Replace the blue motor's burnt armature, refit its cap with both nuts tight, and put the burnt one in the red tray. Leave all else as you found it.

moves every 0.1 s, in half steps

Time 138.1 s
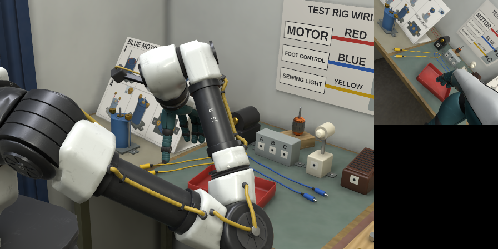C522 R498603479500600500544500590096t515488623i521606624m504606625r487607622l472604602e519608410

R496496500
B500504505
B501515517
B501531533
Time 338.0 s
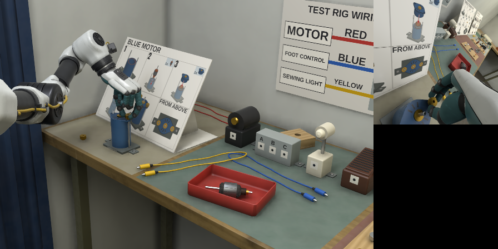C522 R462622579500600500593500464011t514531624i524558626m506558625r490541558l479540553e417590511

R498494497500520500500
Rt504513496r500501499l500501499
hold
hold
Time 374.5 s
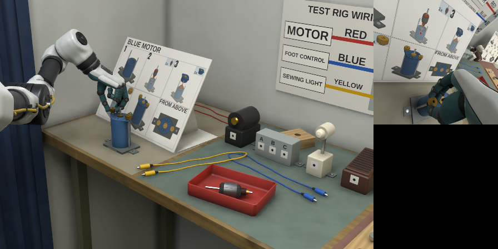C522 R449622592500600500600500507011t514532624i524557626m506559625r490543556l478542551e410589512

R498498497500530500500
hold
hold
R498498497500500500500
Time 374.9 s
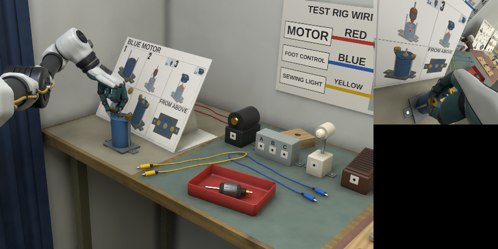C522 R449622592500600500600500494011t514532624i524557626m506559625r490543556l478542551e410582514

hold
hold
R498498497500500500500t503513496i498492497m500495498
R498498497500498500500t501506499i499496499m500498499
R496498498500482500500t500499500i500501500m500501500
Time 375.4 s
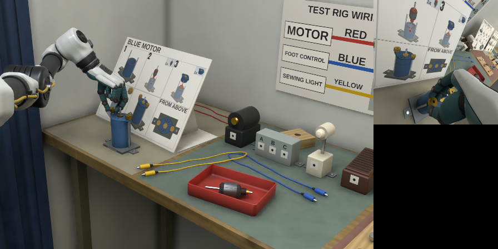C522 R449622592500600500600500494012t514531624i524558626m506559625r490543556l478542551e410581514

R496498498500464500500t500497500i500503500m500503500
R498498497500450500500t500496500i500504500m500505500
R498496497500446500500t500496500i500504500
R498494497500442500500t500499500m500503500
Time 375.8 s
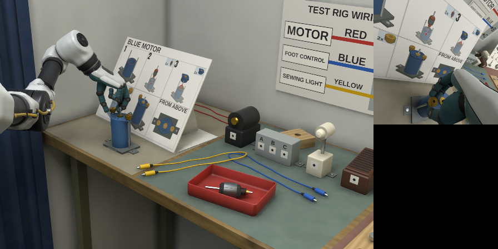C522 R449622592500600500597501525021t514527625i524562626m506564625r490543556l478542551e410594510

R498494497500420500500i500504500m500502500r500499502l500500502
R498496497500396500500t501501500r500498506l501498505
R498496497502380499500t501501500r500499505l500499503
R499496498502374499500r500499503l501498505
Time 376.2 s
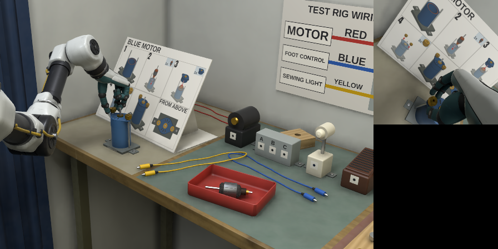C522 R449622592500600500561500579022t515528624i524565626m506565625r490541561l478540555e414607504

R499496498502372499500r500498503l500499504
R497496499500370500500t500506500i500493500m500495500r500499505l501499504
R497494499500372500500
R497494499501380502500i500493499m500495500
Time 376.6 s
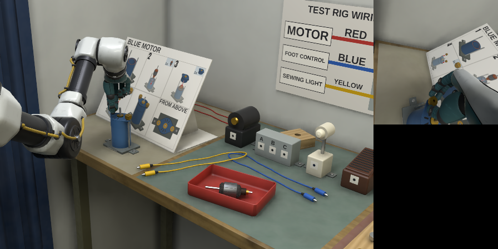C522 R449622592501600500482501598015t515531625i524561626m506561625r490540565l479539559e428607501

R498494497501420502500t500500499i500494500m500495500
R498494497501470502500t500500499i500498499m500495500
R498496497498538501500t500505499i499496499m500499499
R498496497498590501500t500511498i498495498m500498498r500500499l500500499
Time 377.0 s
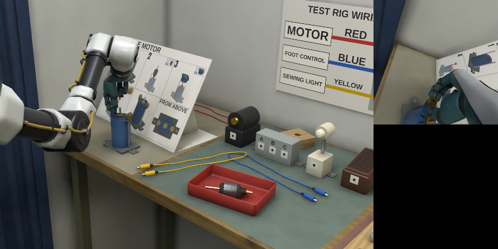C522 R449622592500600500465500594014t515530624i525560626m506559626r490540566l479539559e433604502

R498496497500620500500t501514496i498493497m500496497r500500497l500500497
R498496497502628499500t502514496i498492497m500494497
R499496498502628499500i498491497m499493497r500500497
R499494498499626498500r500500497l501501498
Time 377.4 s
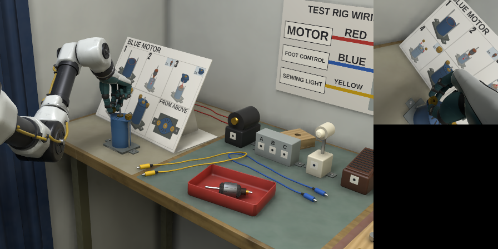C522 R449622592499600500552500585011t514533624i524560626m506560625r490540562l479539556e419609501

R499494498499626498500t503510497i499492497m499494497l501501498
R499494498499620498500t502509498m500495498r500500497l501501498
R499494498501600497500r500500497l500500498
R499494498501578497500t502511497i498493498l500500498
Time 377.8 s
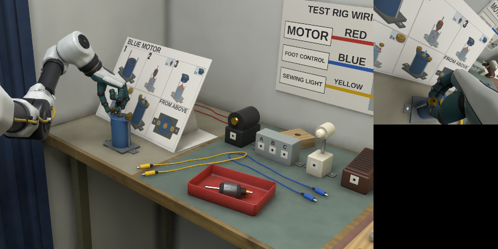C522 R449622592500600500596500529012t514532625i525558625m506559625r490540559l479540554e411599508

R499494498502560499500t503511497i498494498r500501498l500500498
R499494498500554500500m500497498r500501498l500501498
R498494497500548500500t502506498i499497499m500498499r500500499l500500499
R498494497500530500500t500501500i500499500m500499500r500499501l500500501
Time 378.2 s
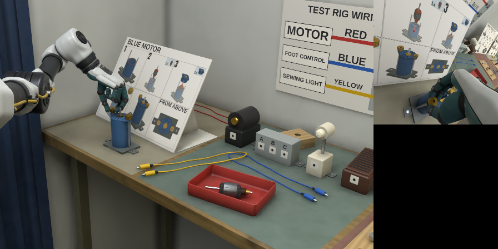C522 R449622592500600500600500496012t514532624i524559626m506560625r491540557l478541552e410585513

R498494497500506500500t500498500i500502500m500501500
R498494497500478500500t500496500i500504500m500504500
R498496497500458500500t500496500i500505500m500505500
R498498497500448500500m500504500
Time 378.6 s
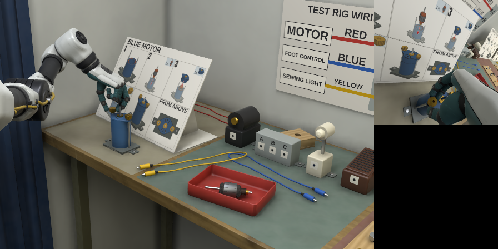C522 R449622592500600500600500507019t514528625i524562626m506563625r491540559l478541553e410588512

R498498497500446500500t501499500i500503500r500500502l500500502
R498498497500434500500t501501500l500500503
R498498497500410500500r500501504l500500503
R498498497500388500500r500500504l500500503
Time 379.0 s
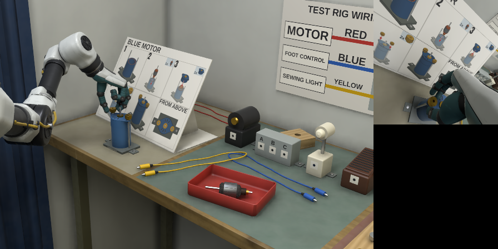C522 R449622592499600499583501556022t515528625i524565626m506565625r491540562l478540556e412602507

R498496497502376499500r499501503
R499494498502372499500r500500502
R499494498500372500500r500500502l500500501
R497496499500374500500t500506500i500494500m500495500r500500502l501499502
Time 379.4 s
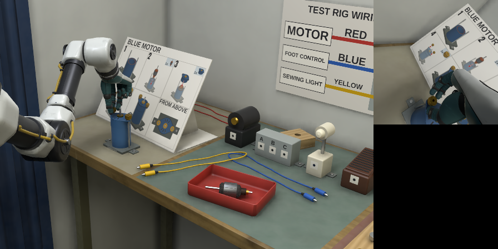C522 R449622592501600499515501599022t515528625i524565626m506565625r490540565l478540558e422609501

R497496499501372502500
R497496499501392502500t500506500i500494500m500495500
R499494498501436502500t500501500i500495500m500495500
R496496498501498502500t500505499i499496499m500499500
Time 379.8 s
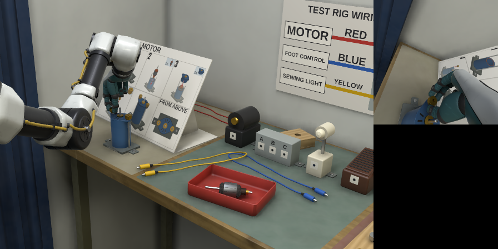C522 R449622592500600500458500591014t515531625i525560627m506559626r490540566l479540559e434602503

R496496498498560501500t501510497i498494498m500498499r500500498l500500499
R495496496498604501500t501515495i498493497m500496497r500500497l500500497
R496494498500624500500t502515495
R497494499502630499500m500495497r500500497
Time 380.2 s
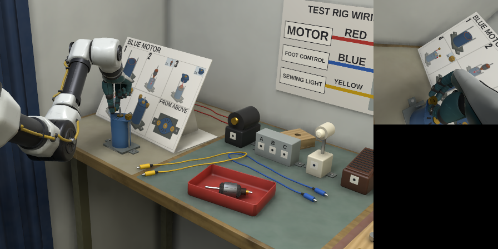C522 R449622592499600499510501599011t513533624i524560626m506560625r490540563l479540557e425609501

R497494499502630499500t504513496i498492497r500500497l501501498
R497494499501630497500l501501498
R497494499499626498500r500500497l501501498
R497494499499616498500l500500498
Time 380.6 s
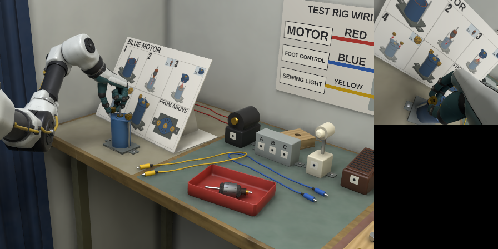C522 R449623592499600500585501552011t514533624i524560626m506560624r490540560l479541554e413605505

R499492498501594497500r500501497l500500498
R499492498501570497500
R499494498499560498500r500501498l500501498
R499494498500556500500
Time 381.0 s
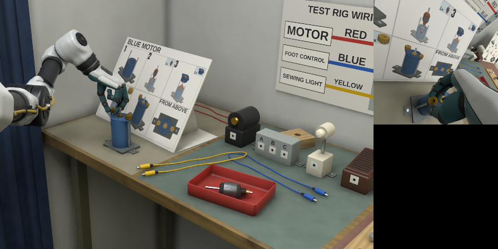C522 R449623592500600500599500512012t514533624i524560625m506560624r490541558l479541553e410592511

R499492498500542500500
Rt504514496m500496499r499501499l500501499
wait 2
Rt504512496i499494498r500501499
Rt502506499i500497499m500498499
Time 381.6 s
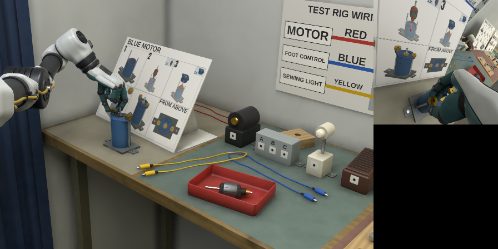C522 R449622592499600500600501494012t514533624i524560625m506560625r490542556l478542551e410582514

R499494498500482500500t500499500i500501500m500501500r500499500
R499494498500464500500t500497500i500503500m500503500r500499501
R499494498500450500500t500496500i499505500m500505500
R498494497501446497500
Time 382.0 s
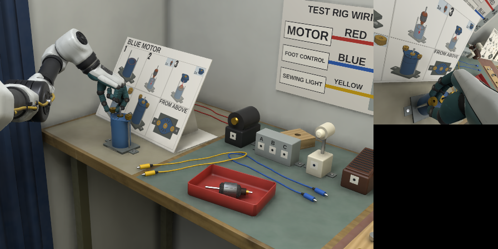C522 R449622592499600500599501512018t514530625i524562625m506563625r490541556l478542551e410591511

R498496497501438497500i500503500m500502500r500500501l500499501
R498498497500418500500t501499500r500499504l500500503
R500496496500394500500l500499504
R500496496500380500500t501500500r500499507l501498505
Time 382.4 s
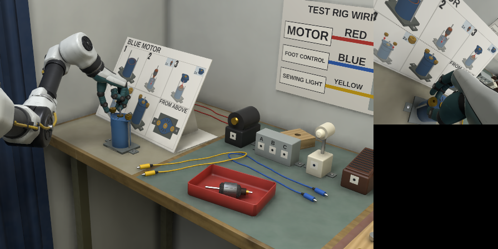C522 R449622592499600500580501560022t514528625i524565625m506565625r490540560l478542554e413604505

R500496496500374500500
R499496498500372500500r500500504l500499502
R497496499502372499500t501506500i500495500m500495500r500500503l500499503
R497494499500372500500
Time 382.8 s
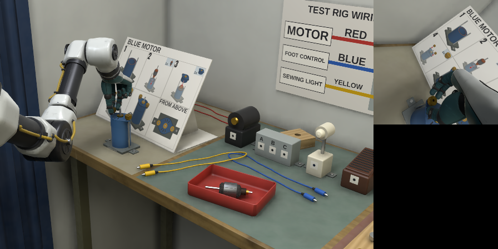C522 R449622592500600499511501599020t515529625i524565626m506564625r490540565l478540558e425609501

R497494499501382502500t500506500i500494500m500495500
R499494498501424502500t500501500i500494500m500495500
R498494497501478502500t500505498i500498499m500499499
R496496498500544500500t500510497i499496498m500498499r500501498l501500499
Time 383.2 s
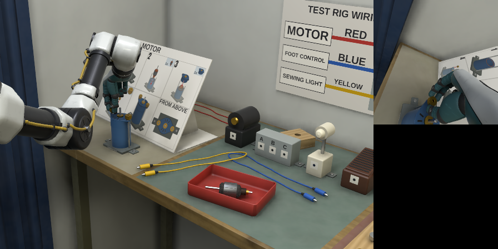C522 R449622592500600500459500591014t516531625i524560626m506559626r490540566l478539559e434602503

R496496498498594501500t500515495i498494497m500496497r500500497l501500497
R496496498500620500500
R497494499500628500500t502514496m500494498r500500497
R497494499502628499500r500500497l501501497
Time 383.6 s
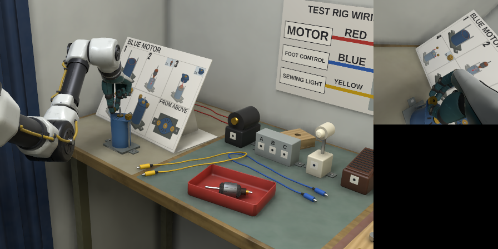C522 R449622592499600500525501597012t514533624i524560625m507560625r490540563l479539557e422609501

R497494499499628498500t503513496i499493498r500500497
R499494498499626498500r500500497
R499494498499622498500m499494497r500500497l500500498
R499494498501600497500
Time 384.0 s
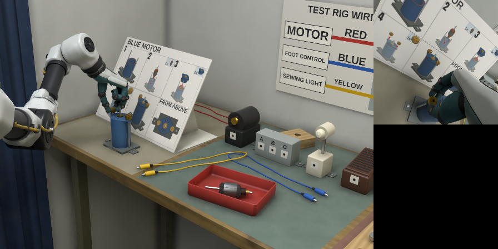C522 R449622592499600500587501549012t515533624i524560625m507560625r490540560l479540554e412602506

R499494498501578497500t503514496i499494498r500501497l500500498
R499494498499560498500
R499494498499556498500
R499494498500546500500t502508498i499497499m500497499
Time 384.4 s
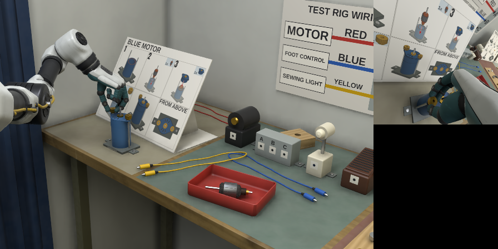C522 R449622592500600500600500506011t515532624i524559625m506559625r490541557l479540552e410588512

R499494498500528500500t500501500i499500500m500499500r500499501l500500501
R499494498500502500500t500498500i500502500m500502500
R499494498500476500500t500496500i500504500m500504500
R498496497500456500500i500504500
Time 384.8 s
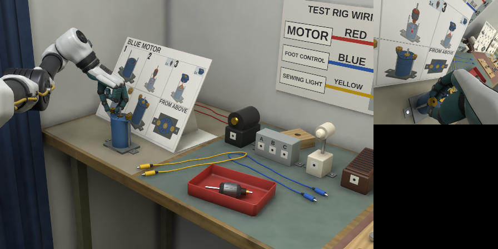C522 R449622592500600500600500499016t514530625i524561625m506561625r491540558l479540553e410585513

R497496495500448500500m500503500
R497496495500446500500t501499500i500502500r500500502l500500502
R498496497500432500500m500501500r500500503l500499504
R499498498500408500500t501500500i500501500m500501500r500499504
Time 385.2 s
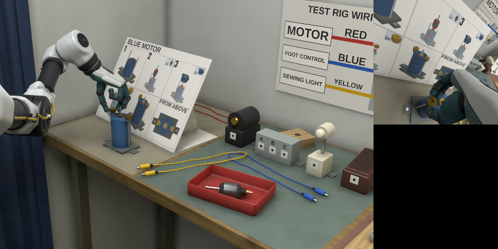C522 R449622592499600500593501535021t515528625i524565625m506564625r491540560l479540555e411598508

R499498498500388500500r500500502l501499503
R498496497502376499500r499501504l500500502
R498494497502372499500
R498496497502370499500r500501503l500500502
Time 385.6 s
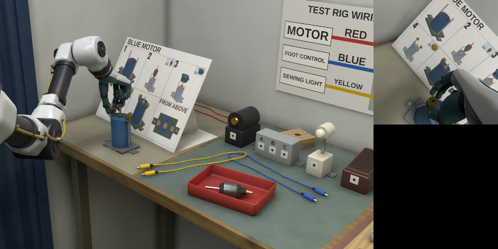C522 R449622592500600500543500590022t515528625i524565625m506565625r490540564l478539558e419609502

R497496499500370500500t500506500i500495500m500496500r500500502
R497496499500370500500
R497494499501396502500t500506500i500495500m500496500
R499494498501442502500t500501499i500497500m500496500
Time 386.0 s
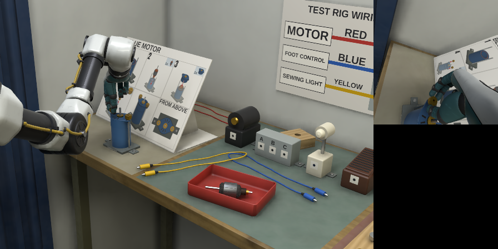C522 R449622592501600500465500594015t515531625i524561626m506561625r490540566l479539559e433604502

R498496497499506503500i500500499m500496500
R496496498498566501500m500495500
R496496498500608500500t500507499i499496499m500499499
R496494498500624500500t501512497i499494499m500498498r500500497l500501498
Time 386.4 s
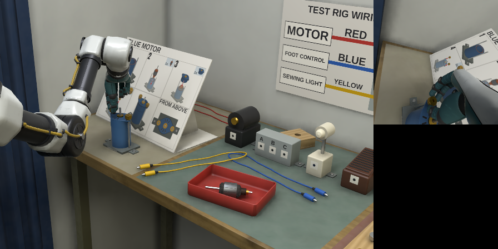C522 R449622592500600499492501600014t514531624i524561625m506559626r490540566l479539559e429607501

R496496498502628499500t502516496i499492499m500496497l501500497
R497496499499628498500i499493498m500494497r500500497l501501497
R497496499499628498500t504514496r500500497l501501497
R497496499499626498500r500500497
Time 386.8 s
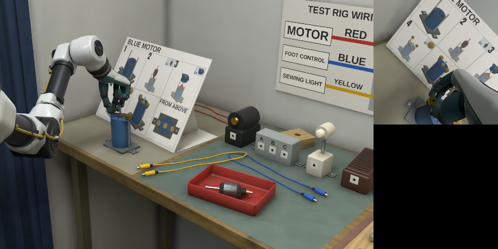C522 R449622592499600500560501580011t513533624i524560626m506560625r490540563l479539556e415607503

R499496498501614497500l500500498
R499494498501590497500t505514496r500500497l500500498
R499494498499570498500
R499494498499558498500r500501497l500501498
